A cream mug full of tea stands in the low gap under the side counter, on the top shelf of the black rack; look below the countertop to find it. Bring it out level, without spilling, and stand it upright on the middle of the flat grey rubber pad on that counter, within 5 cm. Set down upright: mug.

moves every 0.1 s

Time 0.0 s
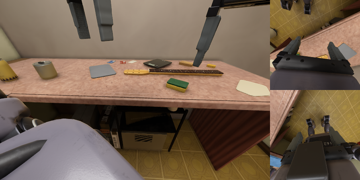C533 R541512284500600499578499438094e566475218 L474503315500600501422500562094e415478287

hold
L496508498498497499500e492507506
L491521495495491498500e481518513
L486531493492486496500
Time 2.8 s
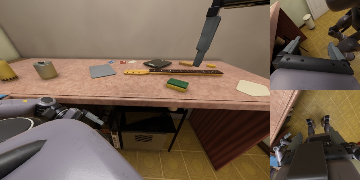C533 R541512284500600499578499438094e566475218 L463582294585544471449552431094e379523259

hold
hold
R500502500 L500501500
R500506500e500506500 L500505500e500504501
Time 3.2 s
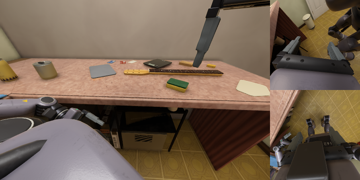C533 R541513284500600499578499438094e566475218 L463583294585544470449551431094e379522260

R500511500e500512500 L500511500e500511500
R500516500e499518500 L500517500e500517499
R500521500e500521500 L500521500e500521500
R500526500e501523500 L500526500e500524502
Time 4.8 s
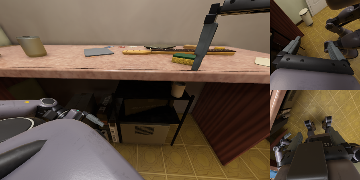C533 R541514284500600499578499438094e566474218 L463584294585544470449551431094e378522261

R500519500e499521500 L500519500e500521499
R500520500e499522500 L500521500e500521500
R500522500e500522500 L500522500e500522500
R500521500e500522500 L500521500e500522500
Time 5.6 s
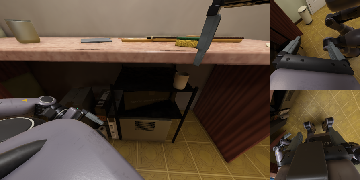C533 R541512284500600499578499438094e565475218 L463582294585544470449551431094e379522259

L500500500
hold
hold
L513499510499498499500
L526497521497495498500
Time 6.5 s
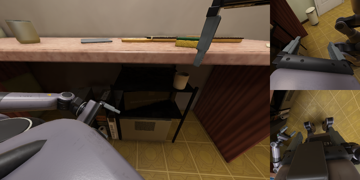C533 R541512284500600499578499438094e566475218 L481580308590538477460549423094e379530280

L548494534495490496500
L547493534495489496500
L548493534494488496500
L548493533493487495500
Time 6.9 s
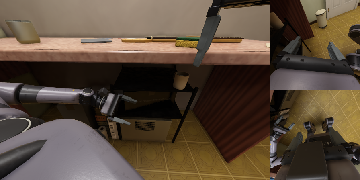C533 R541512284500600499578499438094e566475218 L501577322594531488474544414094e386536301

L548492533493486495500
L547490534493486495500
L546489534492485494500
L543488534491483494500
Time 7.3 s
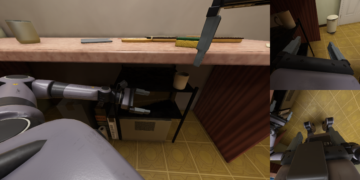C533 R541512284500600499578499438094e566475218 L521573335597523504495536407094e399542317

L539488532490483494500
L534487530491483494500
L530488528491483494500
L527488526490483495500e528515515
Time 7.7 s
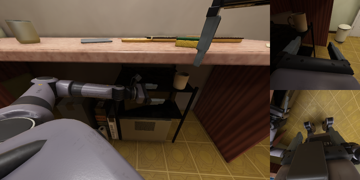C533 R541512284500600499578499438094e566475218 L536568348596516524520522405094e412548326

L524489525490483495500
L522490524491483495500
L524490525491484494500
L527490525492486495500
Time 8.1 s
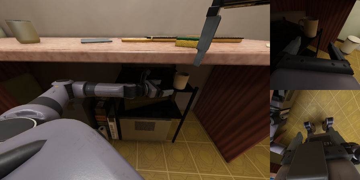C533 R541512284500600499578499438094e566475218 L546563358589514544543506410094e425554332

L529492524494490497500
L528495520497495498500
L522498515
L516500511
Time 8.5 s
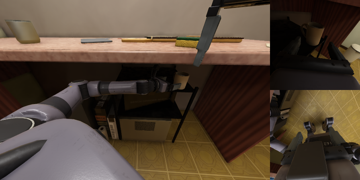C533 R541512284500600499578499438094e565475218 L557561367585514551552499414094e438556335

L509500506
hold
hold
hold
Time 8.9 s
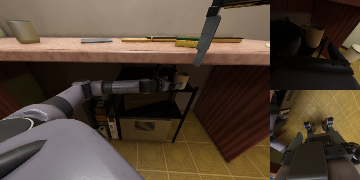C533 R541512284500600499578499438094e566475218 L560561368585514551551500414094e440556336

L509505506
L518510513
L525510517
L526506517
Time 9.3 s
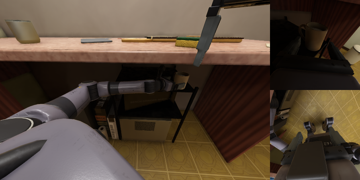C533 R541512284500600499578499438094e566475218 L567564374585514551551500414094e447557336

L525502515500499500500
L522501513
L517500511
L513500508
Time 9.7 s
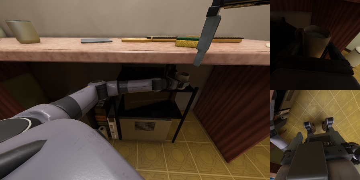C533 R541512284500600499578499438094e566475218 L576565379585514552552500415094e457557336

L507500504
hold
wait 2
L499500500500500500460
L499500500500500500460
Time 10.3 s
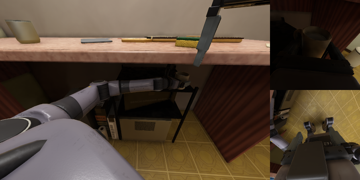C533 R541512284500600499578499438094e566475218 L577564379585514552552500415094e459556336

L500500500500500500460
L500500500500500500460
L500500500500500500490
L500500501500500500490
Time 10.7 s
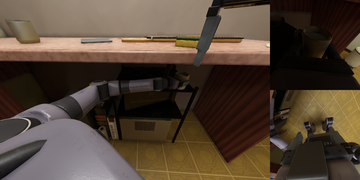C533 R541512284500600499578499438094e566475218 L577564379585514552552500415078e459556336

L500499501500500500490
L500496500
L500493500
L500489500
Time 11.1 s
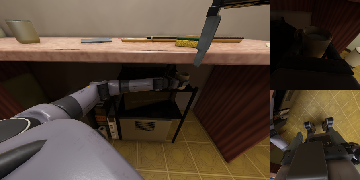C533 R541512284500600499578499438094e566475218 L577564379584515552552500415078e459555336

L500489500
L500493499
L500495499
hold
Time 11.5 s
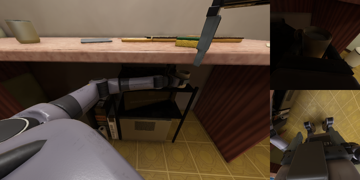C533 R541512284500600499578499438094e565475218 L577561379584514552552500415078e459554336

L500497500
L494499495
L484498486
L473498477501502499500
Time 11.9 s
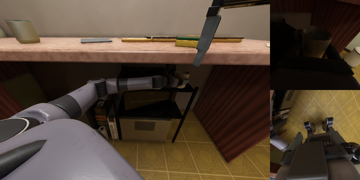C533 R541512284500600499578499438094e565475218 L574561377584514552552500415078e456554337

L465498470501503499500
L459499466500505500500
L457497463500507500500
L455498462501509499500
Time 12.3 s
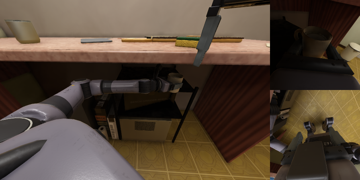C533 R541512284500600499578499438094e566475218 L558561363588514546546500411078e437554335

L455498462501512499500
L454499463500514500500
L452499463500516500500
L452500463501517499500
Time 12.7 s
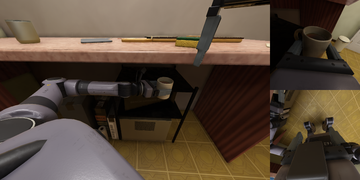C533 R541512284500600499578499438094e566475218 L539561348595514529529500404078e414549328

L451499464501518499500
L451500465500517500500
L450500465500516500500
L451500465500515499500e467469460
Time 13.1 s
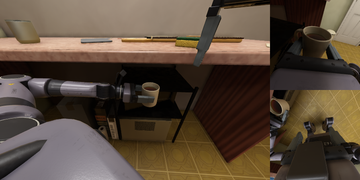C533 R541512284500600499578499438094e566475218 L518562333599514505505500400078e395539313

L450500466500515499500
L451501466500513499500
L451502465500512499500
L451501464500510499500
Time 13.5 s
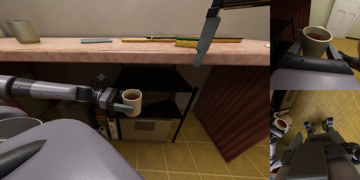C533 R541513284500600499578499438094e566475218 L498563319598513486486500401078e385526295

L452502464500509500500
L453501463500507500500
L455501464500506499500
L460501467500504499500
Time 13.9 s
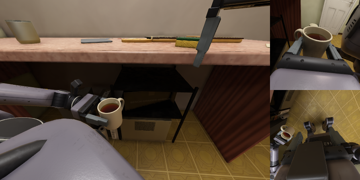C533 R541513284500600499578499438094e566475218 L478564304596514476476501403078e382515276

L467502472
L477501480e505484478
L489499490
L497499497
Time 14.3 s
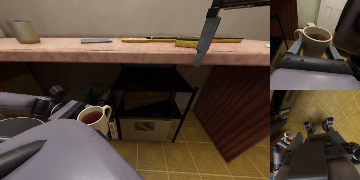C533 R541513284500600499578499438094e566475218 L468564295596514475474500403078e383508266

hold
hold
hold
L500498500
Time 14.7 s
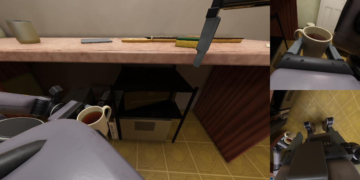C533 R541513284500600499578499438094e566475218 L468564295596514475474500403078e383508266

R500497500 L500495500
R500491500e500493500 L500491500e500491500
R500485500e500485500 L500485500e500485501
R500481500e501479500 L500480500e500480501
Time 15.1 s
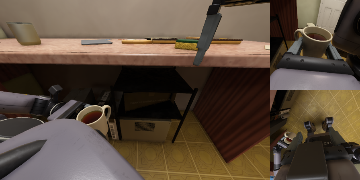C533 R541512284500600499578499438094e565475218 L468564295596514475474500403078e384508266

R500477500e500479500 L500476500e500478498
R500472500e498478501 L500471500e501476495
R500474500e499478501 L500472500e501476496
R500478500e500478500 L500476500e500478499
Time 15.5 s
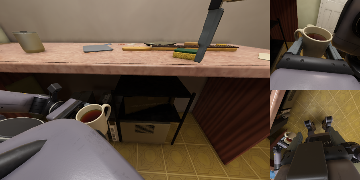C533 R541511284500600499578499438094e565475219 L468562295596514475474500403078e384507264

R500480500e501478500 L500479500e500479501
R500479499e500478499 L500478500e500479500
R500477499e500478500 L500477500e500478499
R500479500e500479500 L500478500e500479500
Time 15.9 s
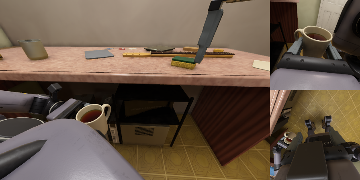C533 R541511283500600499578499438094e565475219 L468562295596514475474500403078e384507264

R500479500e500479500 L500478500e500479500
R500480500e500479500 L500479500e500480500
R500479500e500479500 L500478499e500480500
R500480500e500479500 L500478500e500479500
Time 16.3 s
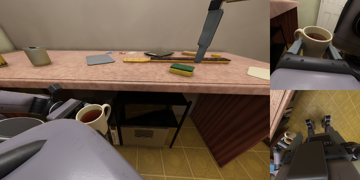C533 R541511284500600499578499438094e565475219 L468562295596514475474500403078e384507264

R500479500e500479500 L500478500e500479500
R500479500e500479500 L500478500e500479500
R500478500e500479500 L500478500e500479500
R500480500e501479500 L500478500e500480500
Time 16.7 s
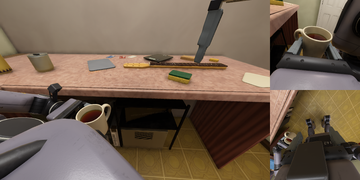C533 R541511284500600499578499438094e565475219 L468562295596514475474500403078e384507265

R500479500e501479500 L500478500e500480500
R500480499e501478499 L500479499e499480501
R501484499e502478498 L500483499e499481504
R501489500e501483499 L500488500e499486504
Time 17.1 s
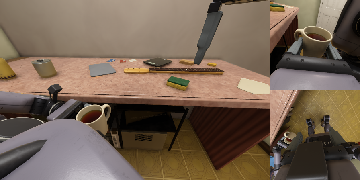C533 R541512283500600499578499438094e566475218 L468563295596513475474500403078e384508265

hold
hold
hold
hold
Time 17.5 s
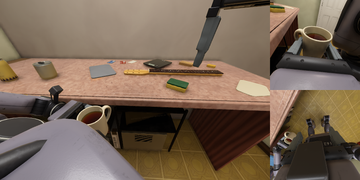C533 R541513284500600499578499438094e566475218 L468564295596514475474500403078e383508266

hold
L503486506
L505473514
L506465522500498499500
